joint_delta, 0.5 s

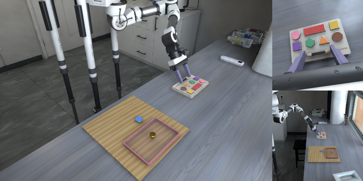R joints -49 100 101 129 123 61 -73, 722 -132 819, 54 -18 -82, -33 -94 -1, 69. Torso joints 554. Base. Camera 838 -1024 1362, -34 73 -59, 91 42 0

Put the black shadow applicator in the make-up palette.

R502494507499511500496496 B500500500
